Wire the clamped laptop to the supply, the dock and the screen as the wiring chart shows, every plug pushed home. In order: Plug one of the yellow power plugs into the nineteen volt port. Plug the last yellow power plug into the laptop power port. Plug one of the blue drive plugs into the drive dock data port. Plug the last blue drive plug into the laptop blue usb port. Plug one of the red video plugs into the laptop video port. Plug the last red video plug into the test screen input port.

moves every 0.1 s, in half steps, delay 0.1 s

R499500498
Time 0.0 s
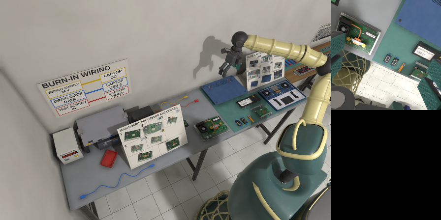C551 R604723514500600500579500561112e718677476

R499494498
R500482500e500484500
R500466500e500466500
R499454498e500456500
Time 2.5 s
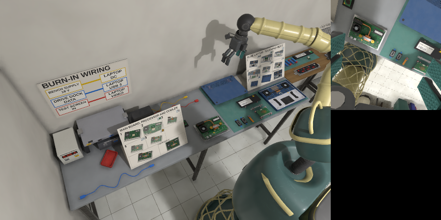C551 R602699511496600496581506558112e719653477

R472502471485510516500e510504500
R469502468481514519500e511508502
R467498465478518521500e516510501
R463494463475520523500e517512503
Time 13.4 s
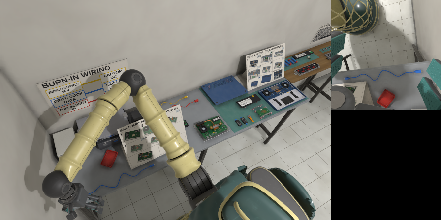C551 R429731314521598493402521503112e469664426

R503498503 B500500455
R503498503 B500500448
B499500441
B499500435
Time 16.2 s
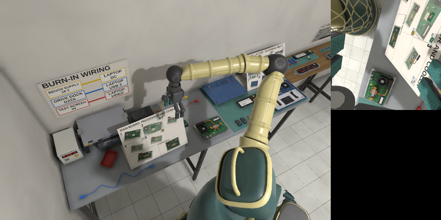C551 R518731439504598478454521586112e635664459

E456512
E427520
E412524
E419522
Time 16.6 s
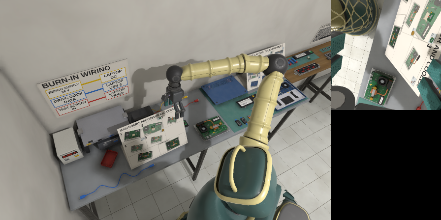C551 R518731439504598478454521586112e635664459

E447515
hold
hold
hold
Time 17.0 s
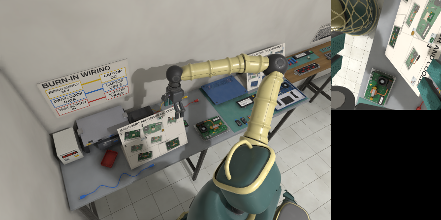C551 R518731439504598478454521586112e635664459

hold
hold
hold
R484504509496500498493
R463510522493500495478
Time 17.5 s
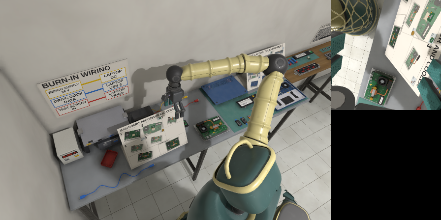C551 R517731439504597478454521586112e635664459

R440518534488500492500
R422522542485498492472
R413524547482498492500e390496520
R409526551481500490477e385506521
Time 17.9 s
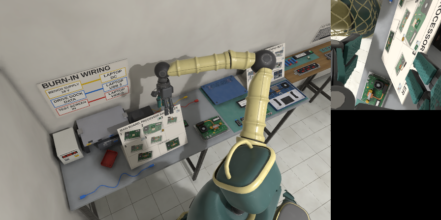C551 R504735447510594469455532583072e620660462

R407528552481500490500e380512518
R412534546482500492487e386518516
R435552523486500493500e410526516
R460566498492500497500
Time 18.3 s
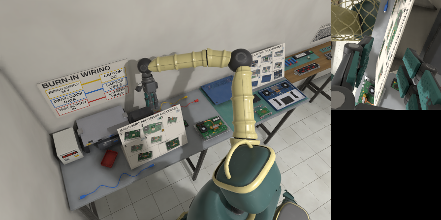C551 R485742457517588455458547577048e594663466

R488556484496500498500
R501536480
R504516486501500501500
hold
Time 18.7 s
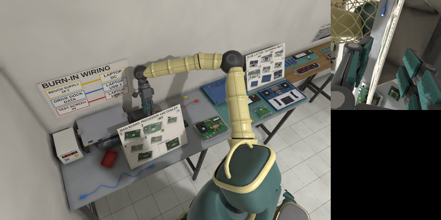C551 R482753455519586453458551576048e585667468

R500500500
R501500502
hold
R502498499
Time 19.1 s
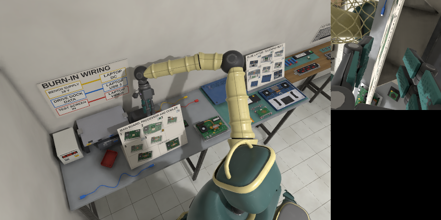C551 R482753455518586453458550576048e586667468

hold
R500498497
R500498497
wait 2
R504522486500500500484
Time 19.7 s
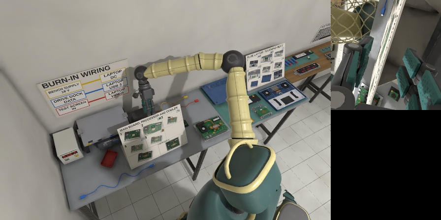C551 R483753454518586453458550576048e586667468

R507544475500500500472
R509550474
R507542478
R505526485
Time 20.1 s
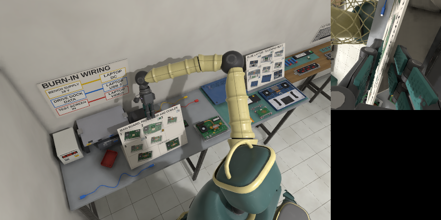C551 R484760451518586453458550576020e586668469

hold
hold
R499498499500500500480
hold
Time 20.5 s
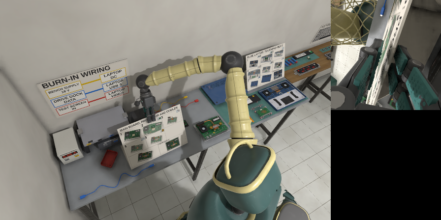C551 R484763449518586453458550576020e586669469

hold
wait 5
R499500499
hold
hold
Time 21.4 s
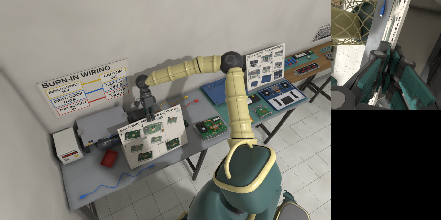C551 R484764449518586453458550576003e585669469

R504482489
R508460479
R512434471e529480490
R509414468
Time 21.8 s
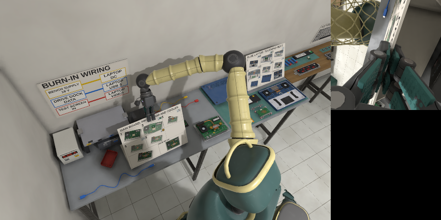C551 R485758446518587453458550576003e587667468

R503404470500498500500
R499398474
R497396473498498501500
R496396474500496503500
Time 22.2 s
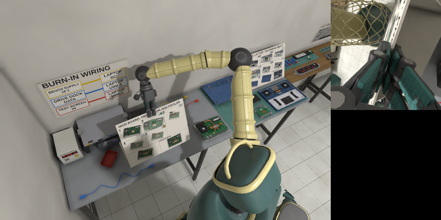C551 R486738440518587454457549576003e592660464

R486400472503490503500e493466474
R472406468504480502500e468466472
R449420463505464503500
R429436462505452506500
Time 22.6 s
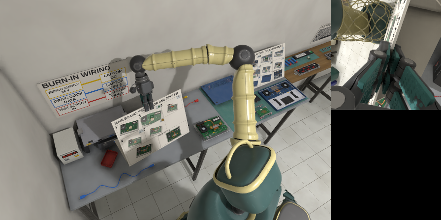C551 R482717434522588459448546571003e591652458

R417452461505446506500
R416460462505442509500
R421468465505440509500
R427474469504440507500
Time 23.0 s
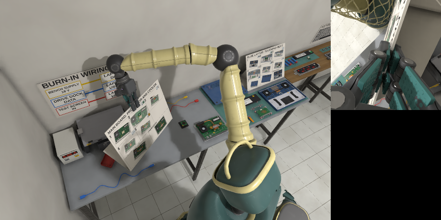C551 R465707427531592475420540544003e569646449

R435484472501440504500e417510475
R441490475500438503500
R447498483499440501500
R452500481499440501500
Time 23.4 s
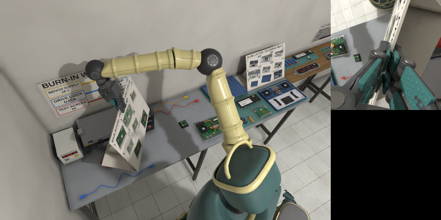C551 R451704421536593492407537503003e551647443

R453500480501438501500
R452498481501438501500e453498464
R453500483500440500500e459484454
R454500484500440500500e467472444
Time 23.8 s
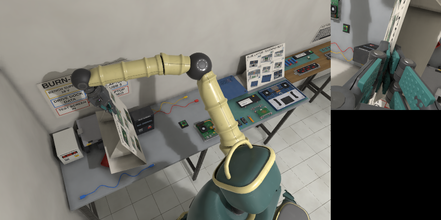C551 R440704417535593509416536460003e539649437

R457500487503438500500e473480454
R460502490504438499500e475496474
R462506496503440497500e482492473
R466510501505440496500e489482470
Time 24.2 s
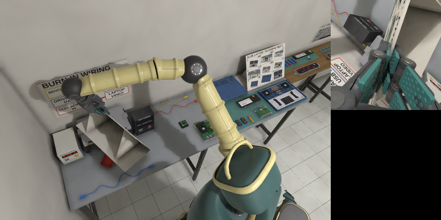C551 R430704415528593526444537426003e532645428

R470510500507438496500e497488481
R472508498507438499500
R469510501507438499500
R469510504507440499500
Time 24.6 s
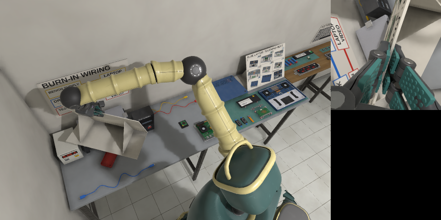C551 R423707415513591540484542411003e531644424

R470510502508440501500
R467512505508440501500
R462520526507446502500
R451532554506456500500
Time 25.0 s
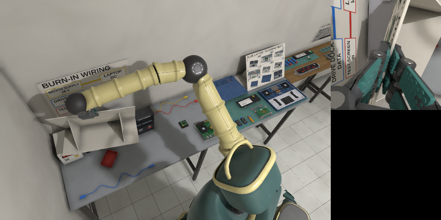C551 R416710416493588547525547415003e532645428

R450538573504474502500
R451538581504490502500
R458532577
R466528570501500502500
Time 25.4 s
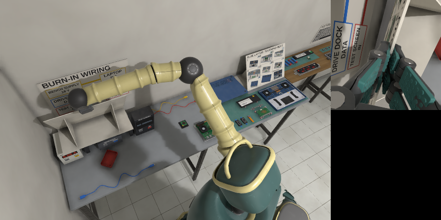C551 R405718431484587547539549422003e530653435

R474522555
R483514539503500503500
R493506519
hold
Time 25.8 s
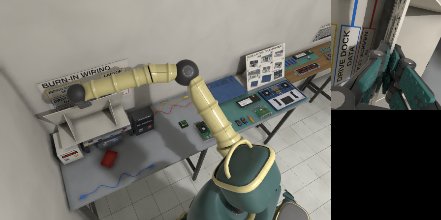C551 R400723441483586548539550423003e527659437

hold
hold
hold
hold
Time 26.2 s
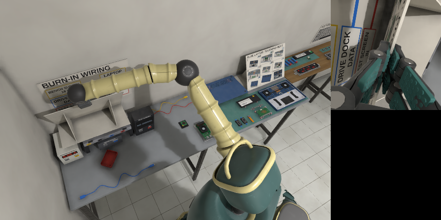C551 R400723442483586548539550423003e527659438

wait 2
R500500500
R500502500
R501504499
R501504499
R501504499
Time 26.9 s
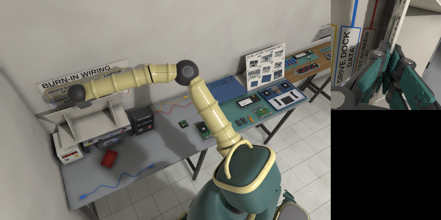C551 R400724442483586548539550423003e527659438

R501504499
R500504497
R499504499
R499504498
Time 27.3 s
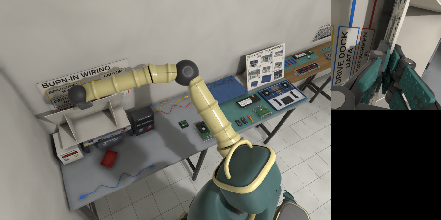C551 R400725442483586548539550423003e527660438

R501504499
R501504499
R501504499
R500504497
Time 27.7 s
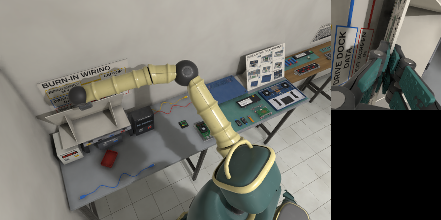C551 R400727442483586548539550423003e526660438

R499496499
R500496500
hold
hold
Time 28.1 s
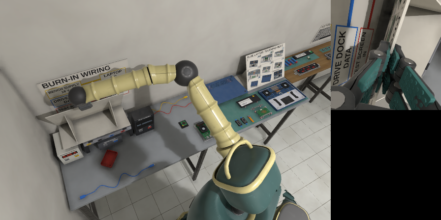C551 R400727442484586548539550423003e526660438

hold
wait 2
R501500499
R501504499
R500506500
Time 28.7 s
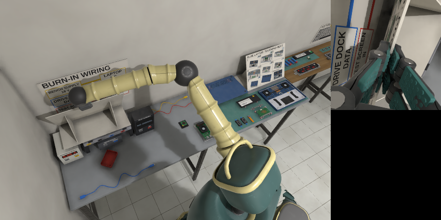C551 R400727442484586548539550423003e526660438

R500498500
hold
hold
hold
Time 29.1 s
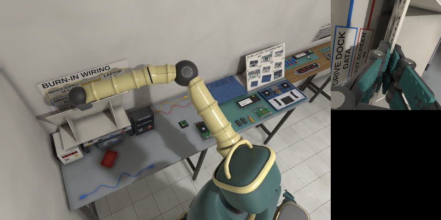C551 R400727442484586548539550423003e526660438

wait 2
R499498499499500501524
hold
R500500500
hold
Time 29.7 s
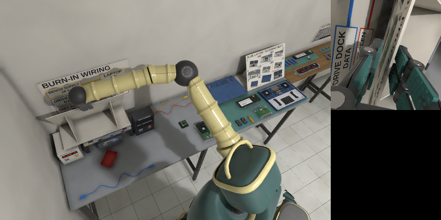C551 R400727442484586547539550423031e526660438

R502492496500500500503
R507472483
R513448470500500500507
R530424458
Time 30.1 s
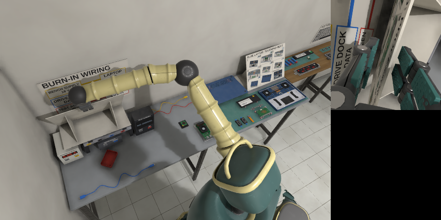C551 R400725441483586547539550423033e527659438

R555428465496500498504
R591460492492500497500
R618496516489500494504
R631512531489500494500
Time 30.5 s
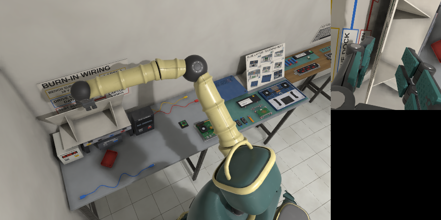C551 R412712434484588545540548422045e538651439

R631518531488500492503
R628522531488500492500
R625528536488502492500
R622534545486502493500
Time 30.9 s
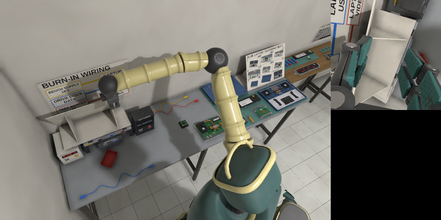C551 R440715441487591538542540418052e562652452

R617540551486500493504
R613548558486500491500
R605554565488500492500
R596562570489502494500
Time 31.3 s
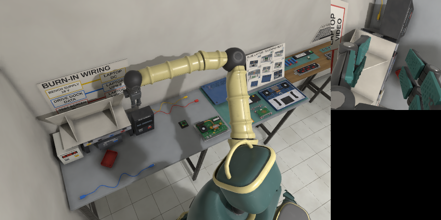C551 R465723451491595530543531415056e587661464

R592568574489502494500e590574541
R584570578491500492500e581576535
R579572580491500492500e576574529
R576572580490500495500
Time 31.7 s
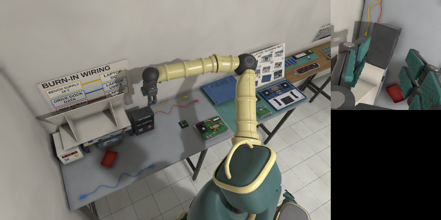C551 R485737467494597522544522413056e607676473

R576570580490500495500
R577572579492500494500
R576572580492500494500
R576572580492500494500
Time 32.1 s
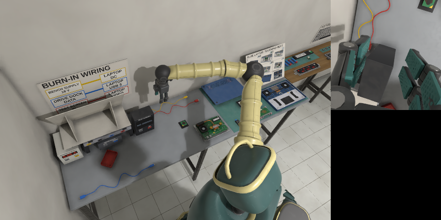C551 R502753485498599515545514412056e623691476

R574570578493500495500
R574570578492500497500
R574572578492500497500
R573574580493500495500
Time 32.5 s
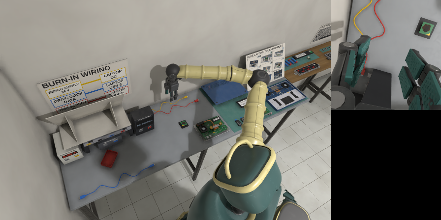C551 R518768502501600508545506411056e636706477

R570574580496502495500
R566576581496500495500
R564580579497500497500
R557582577
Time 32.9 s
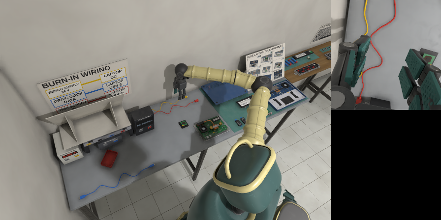C551 R534785520504600502545500411056e644716476

R551584573
R537582566
R521576551
R502558530
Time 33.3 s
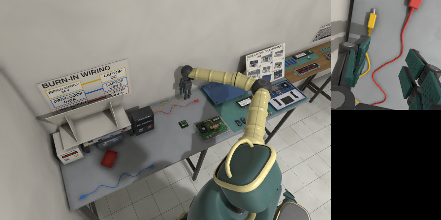C551 R545804536504600501545499411056e644720476

R494536511
R490510498
hold
hold
